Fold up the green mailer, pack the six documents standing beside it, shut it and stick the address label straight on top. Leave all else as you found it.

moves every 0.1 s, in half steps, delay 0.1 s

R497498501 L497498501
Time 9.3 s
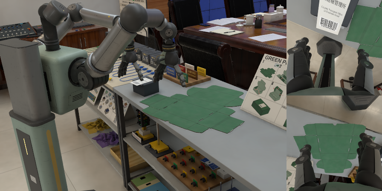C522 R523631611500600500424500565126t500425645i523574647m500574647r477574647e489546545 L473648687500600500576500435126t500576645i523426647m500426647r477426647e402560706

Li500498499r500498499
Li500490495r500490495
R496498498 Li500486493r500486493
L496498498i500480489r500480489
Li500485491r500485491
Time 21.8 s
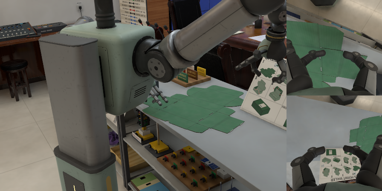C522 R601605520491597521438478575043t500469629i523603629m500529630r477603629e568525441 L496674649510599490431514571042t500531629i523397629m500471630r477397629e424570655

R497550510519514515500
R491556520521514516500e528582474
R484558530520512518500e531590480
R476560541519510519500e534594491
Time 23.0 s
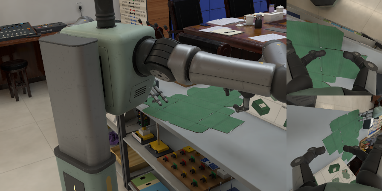C522 R575638561455574550463434565043t500469629i523603629m500529630r477603629e591581451 L496674649510599490431514571042t500531629i523397629m500471630r477397629e424570655

R400518598504484509500e534552598
R397514586502482505500e530536605
R394512579501480503500e526524612
R395510569500478500500e521512613
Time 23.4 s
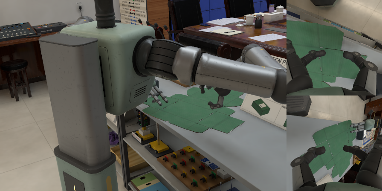C522 R550643582444571543457431558043t500469629i523603629m500529630r477603629e597590474 L496674649510599490431514571042t500531629i523397629m500471630r477397629e424570655

R404512555496480495500e516496606
R426524537491484488500e510482603
R464540517484490480500e506470590
R499548502479498475500e503464574
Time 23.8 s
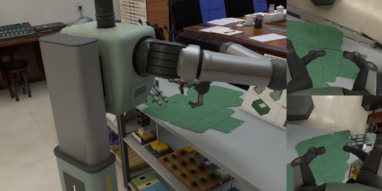C522 R537648589446578532445439558043t500469629i523603629m500529630r477603629e600586495 L496674649510599490431514571042t500531629i523397629m500471630r477397629e424570655

R522548493479502471500e501458566
R532544490480502469500e497460560
R538536489482502470500e496458550
R542528489486502472500e495462543
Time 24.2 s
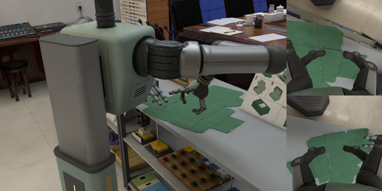C522 R544659587465592520435461566043t500469629i523603629m500529630r477603629e599578507 L496674649510599490431514571042t500531629i523397629m500471630r477397629e423570655

R544522490487502473500e495462543
R540516490488502475500e493466539
R539510491492502477500e493470530 Le504498500
R532506492493502483500e495476522
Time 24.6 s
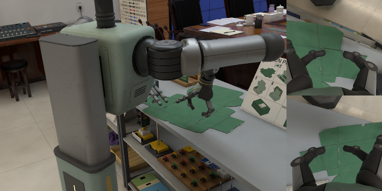C522 R555663586485598512431481570043t500469629i523603629m500529630r477603629e598570514 L496675649510599490431514571042t500531629i523397629m500471630r477397629e424569655

R524504493496502486500e496482516
R515500497498502492500
R506502497
R502500496499500497500
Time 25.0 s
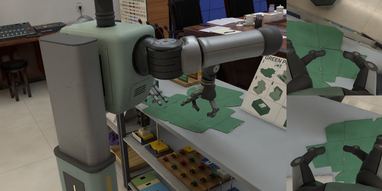C522 R558664585490599510431486571043t500469629i523603629m500529630r477603629e597568516 L496675649510599490431514571042t500531629i523397629m500471630r477397629e424569655

hold
R498498499
hold
R501512498 L498500499
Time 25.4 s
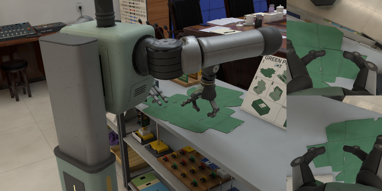C522 R558664585490599510430486571043t500469629i523603629m500529630r477603629e597567517 L496674649510599490431514571042t500531629i523397629m500471630r477397629e424569655

R504542497 L494506499
R504562497 L492514498
R505562498 L492520498
R503552499 L494522499500498500500
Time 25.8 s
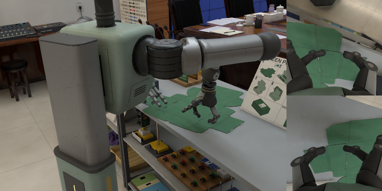C522 R559675585490599509430486571043t500469629i523603629m500529630r477603629e597574518 L495677649510599490431514571042t500531629i523397629m500471630r477397629e423570655

R501538498 L496522498
R499524497 L497520496
R499516497 L499516497
R498512499 L501510498
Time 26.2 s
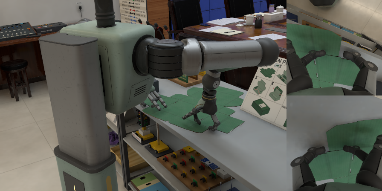C522 R559682585490599510430486571043t500469629i523603629m500529630r477603629e596578518 L494682649510599490430514570042t500531629i523397629m500471630r477397629e424573655

R498510499 L499510497
R499506497e499498506 L499508497
R499506497t500500501 L499508497
hold
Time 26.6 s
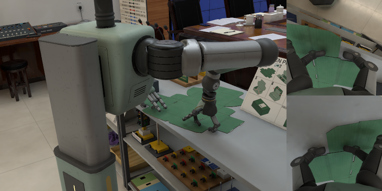C522 R559683585491599510430487570042t500470627i523603629m500529630r477603629e596578519 L494683650509599491430513570041t500530627i523397629m500471630r477397629e424574655

R498504499t500499502 Lt500501502
Lt500502503
Rt500499503 L500504496
R496500503 L503498495
R495498504t500499503 L504496493t500502503
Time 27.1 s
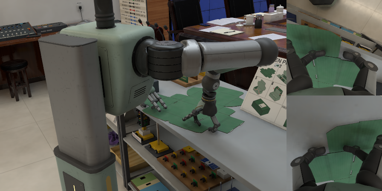C522 R559682585491599509430487571043t500469628i523603629m500529630r477603629e596578520 L495683649509599491430513570042t500531628i523397629m500471630r477397629e424574655

R493498505t500499503 L505496491
R493500505 L505498491
R493500505 L506500489t500500501
R490502506 L506500489t500499501
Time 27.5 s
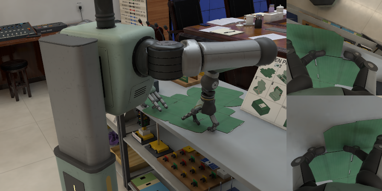C522 R558682586491599510430487571044t500468630i523603629m500529630r477603629e595578521 L496682648509599491430513570043t500533630i523397629m500471630r477397629e425574655

R490502506 L506500489
R493502505t500501500 L507500490
R492502507 L508500489t500499500
R499500497 L497500501t500497499
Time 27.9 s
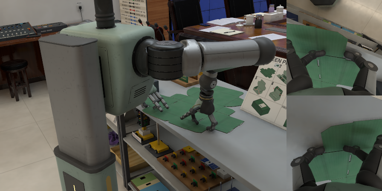C522 R557682588491599509430487571046t500466630i523603629m500529630r477603629e595578523 L497682647509599491430513570045t500535631i523397629m500471630r477397629e426574655

hold
Rt500504499 Lt500496499
Lt500497499
Rt500503499
R498500499 Lt500497499
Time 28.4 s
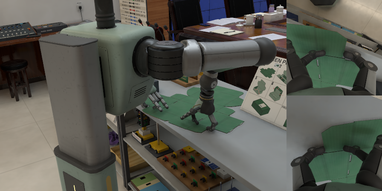C522 R557682587491599510430487571044t500468629i523603629m500529630r477603629e595578522 L496682648510599490430514570043t500532630i523397629m500471630r477397629e425574655

R498502499t500503499 L500500496
R496504503501500503500 L504502493
R494504503 L506504492t500497499
Rt500503500 L506502492498502499500
R494502503t500504500
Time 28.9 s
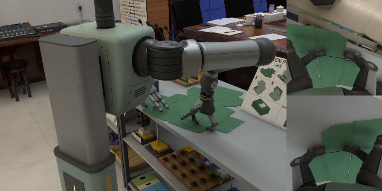C522 R557682587490599509431486571044t500467629i523603629m500529630r477603629e595578522 L497682647509599490431513571044t500533629i523397629m500471630r477397629e426574655

R494498503 L504496493t500495499
R493490505t500505500 L504490493t500494499
R493482505 L506482494
R490474506 L507474490t500493498
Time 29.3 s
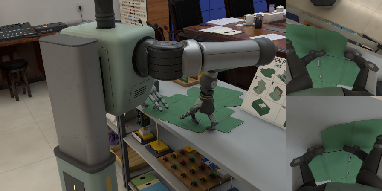C522 R557681588490599509431486571046t500466630i523603629m500529630r477603629e595578522 L497681647509599490431514571045t500534630i523397629m500471630r477397629e425574655

R489468508t500507498 L509468487
R487466511t500509497 L512466486t500492497
R483468514 L516468483t500491497
R482470517t500510496 L519470481t500490497
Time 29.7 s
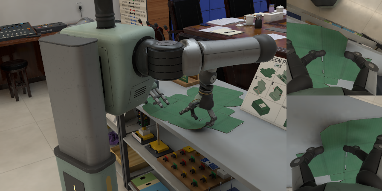C522 R556674589490599509431487571047t500465631i523603629m500529630r477603629e595574522 L498674646509599490430513570045t500534629i523397629m500471630r477397629e425571655

R478472520t500511496 L521472477t500490497
R477476522t500512496 L522478476t500490497
R477482522 L521484477t500490498
R483488514t500510498 L513490484t500491500
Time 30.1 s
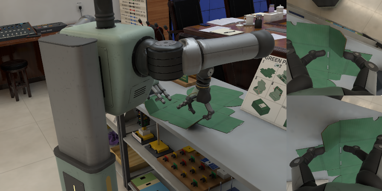C522 R553668592490599509431487571042t500470626i523603629m500529630r477603629e594572526 L501668642509599490430513571040t500529626i523397629m500471630r477397629e428568655

R495492502t500508500 L501492498
R509498487t500504502 L486498513t500497503
R524508472t500501503e513498468 L475508525t500500503e479498500
R530524466t500495503 L469522529t500505502
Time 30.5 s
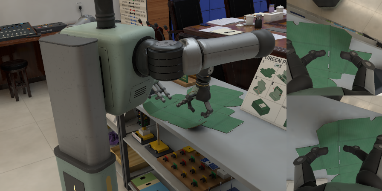C522 R555668590490599510431486571035t500476627i523603629m500529630r477603629e595571522 L499669645510599490431514571035t500524628i523397629m500471630r477397629e425568655

R526540469t500493502 L472540526t500507501
R515548476505500503500 L478548515497500496500
R501536489512500511500 L488536501491500488500
R489524494518500517500 L495522488483500482500
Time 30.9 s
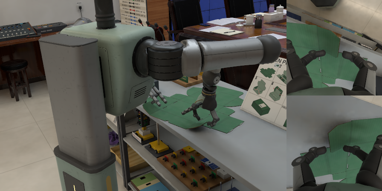C522 R558677585486598514431480570041t500470629i523603629m500529630r477603629e598577514 L495677649513598486431519570041t500530629i523397629m500471630r477397629e419573655

R485516494521500520500t500498500 L495518484481500481500
R487512495517500516500t500499500 L496514486485500485500
R495506497510500507500 L498506495491500491500
L501500498
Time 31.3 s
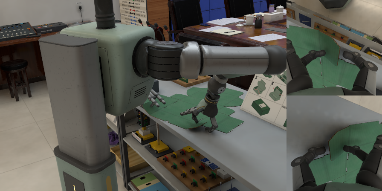C522 R556680585476594524434466567042t500469628i523603629m500529630r477603629e599581505 L494680646524594476434534567041t500530629i523397629m500471630r477397629e413577654

hold
hold
R488502509t500499501 L510500485
R476500519498496499500 L520498472502504501500t500501500
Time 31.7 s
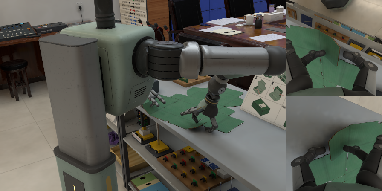C522 R554680586476594524434466567043t500469629i523603629m500529630r477603629e599582506 L496680644524594475435534567042t500531629i523397629m500471630r477397629e413577654

R470492518497478494500e490488552 L520488467507520504500
R466478516498462490500e488474560 L515476467512538504500
R469464511504452493500e493472539 L510466469508548498500
R470460505510448498500e497474519 L505462469501554489500
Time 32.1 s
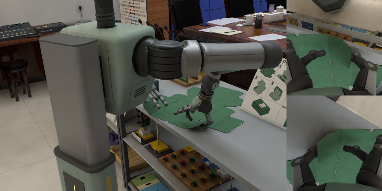C522 R549676589475595518418470548044t500468629i523603629m500529630r477603629e597577515 L499676639518595476453530583042t500532629i523397629m500471630r477397629e420573655

R471464507512446499500 L505462469500554487500
R470472509511446497500t500501499 L508470468504554488500t500499500e522478501
R471480512511446492500 L512482470507554490500e533478502
R470488513511446492500 L514488469507554490500e536484501
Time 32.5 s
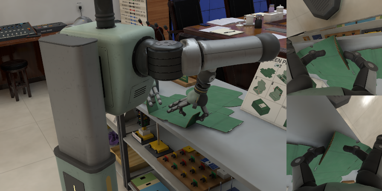C522 R542670591471595515405470508044t500468629i523603629m500529630r477603629e596572520 L501670632515595471493530595043t500532629i523397629m500471630r477397629e423568655

R470496513510446490500 L515496467510554490500e539488498
R469502515511446488500 L515502467513554489500e543492496
R468510517509446487500 L515510467515554490500e545496497
R471520516509450487500t500501500 L516520470514550491500e547498498
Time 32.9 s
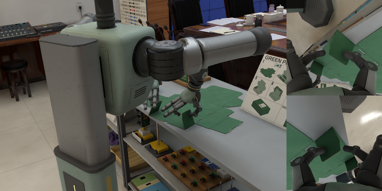C522 R536671595474596511408478467043t500469629i523603629m500529630r477603629e591570531 L504671626511596475534520592042t500531629i523397629m500471630r477397629e432566654

R474530518508458489500 L517528473511542492500t500499500e545504497
R478534515506470492500t500501500 L518534475508530493500
R482536513505480496500t500501500 L514538478505520496500t500499500
R486528509504486497500 L510528485502512496500
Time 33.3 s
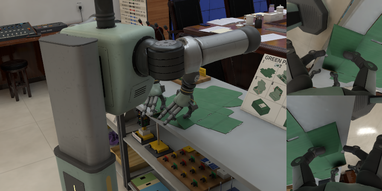C522 R531678599477597509418486444042t500469629i523603629m500529630r477603629e586572540 L508678621509597478557513581042t500531629i523397629m500471630r477397629e440569653

R495490497501496498500 L498488495
R504446488500506500500 L487448502499494502500
R511426479499516502500 L479426509498484504500
R515430472495524504500 L476428515496476503500
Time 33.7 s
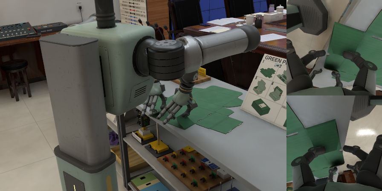C522 R532670597478597510416486447042t500470629i523603629m500529630r477603629e588568536 L506670621510597478554513583041t500530629i523397629m500471630r477397629e436565654

R524438477494532506500t500499500e520466459 L480438525495470504500t500501500e459468501
R537446486493538505500 L486446538495462509500
R558464502491542504500 L505462555494456511500
R574478519489548503500 L523478571496452512500
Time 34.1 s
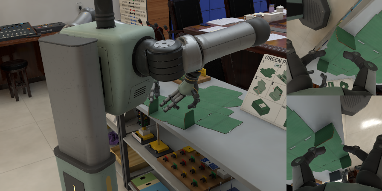C522 R540659594477597511406481473043t500469629i523603629m500529630r477603629e593562527 L504659630512597477528519594042t500531629i523397629m500471630r477397629e428559654

R583486531489552503500 L534486580496450512500
R587492533489552503500 L537492583499448511500
R587498533488552501500 L539498584499448511500
R586504535489550499500 L540502583502450510500e554504493
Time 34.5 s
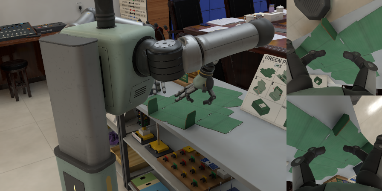C522 R559657602480597512403478513043t500469629i523603629m500529630r477603629e593563526 L512657649512597480489522597042t500531629i523397629m500471630r477397629e434560653

R586510539491548500500e487506529 L541510584502452508500
R587516540492548498500 L545514585502452508500
R586520542493548496500 L543520584504452509500
R583524540493546496500 L543522580505454507500
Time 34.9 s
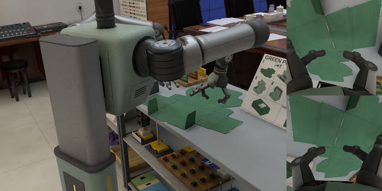C522 R578661611484598512415481549043t500469629i523603629m500529630r477603629e590565532 L521661668511598485453519586042t500531629i523397629m500471630r477397629e448563651

R576522536493540496500 L541522572503460506500
R563524531493532496500 L535526562503468506500
R546528525497520496500 L528528545504478505500
R533532520499512497500 L522530530504488502500
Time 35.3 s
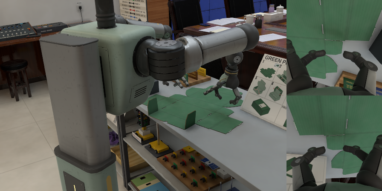C522 R593668619489599510429485569043t500469629i523603629m500529630r477603629e585570542 L529668683509599489431514571042t500531629i523397629m500471630r477397629e466571644

R522532514 L515532519503494499500
R512530511 L512532511
R506520506501500498500 L504520505
hold
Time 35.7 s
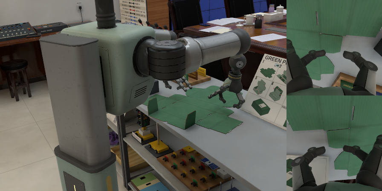C522 R596673622489599510430485570043t500469629i523603629m500529630r477603629e580575547 L532673686510599490430514570042t500531629i523397629m500471630r477397629e476579637

hold
hold
hold
hold
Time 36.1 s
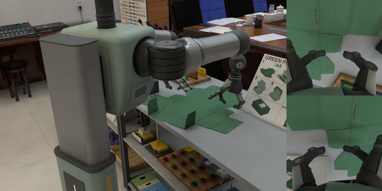C522 R596673622490599510430485570043t500469629i523603629m500529630r477603629e580575547 L532673686510599490430514570042t500531629i523397629m500471630r477397629e476579637

L495498493
L491498491
hold
hold
hold
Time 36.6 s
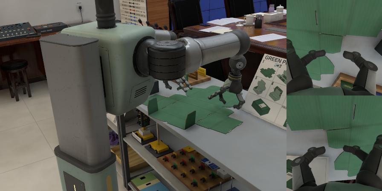C522 R596673622490599510430485570043t500469629i523603629m500529630r477603629e580575547 L532673685510599490430514570042t500531629i523397629m500471630r477397629e474578639

R492520494 L491520491
R486540492 L485540490
R488540493 L486538492
R495526497 L494524494
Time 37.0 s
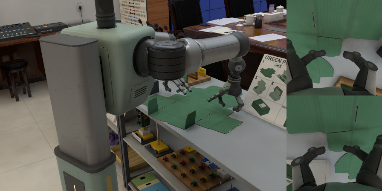C522 R595679621489599510430485570043t500469629i523603629m500529630r477603629e580579547 L530679685510599490430514570042t500531629i523397629m500471630r477397629e474582639

R497516496 L497514494
R498510495 L497510494
R499508497 L496508495
R499510497t500500501 L496508495
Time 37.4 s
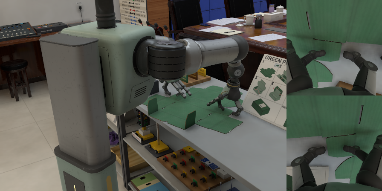C522 R595682621490599510430485570042t500469628i523603629m500529630r477603629e579581548 L530682685510599490430514570042t500531629i523397629m500471630r477397629e475584637

hold
Rt500499502 L498504495500502500500
Rt500498503
hold
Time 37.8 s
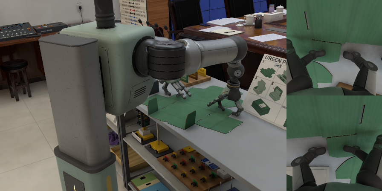C522 R595682621490599510430486570042t500470627i523603629m500529630r477603629e579581548 L530683685510599490431514571042t500531628i523397629m500471630r477397629e476585636

Lt500501502
R495504502t500497503 L499502493
R492500502t500497504 L500500491
R491502504 L502500488t500501502
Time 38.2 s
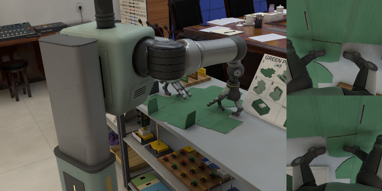C522 R594682621490599510430486570043t500469629i523603629m500529630r477603629e579581549 L530683684509599491431513571042t500531628i523397629m500471630r477397629e476585636

R490504506 L503500486
R487504507 L503502486
R487504507 L504502488
R488506505 L505502487
